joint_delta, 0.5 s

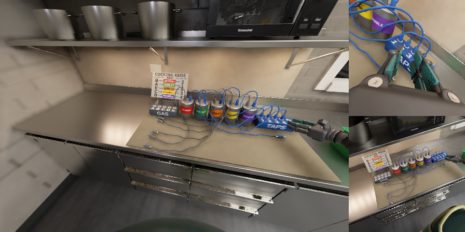R joints 155 96 23 99 -55 -24 124, 764 -655 134, 87 37 -32, 44 -88 17, 29. Torso joints 660. Base. Camera 137 -11 605, 80 11 -59, 13 -99 -1

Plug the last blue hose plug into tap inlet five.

R462409510438636331305507 B500500500
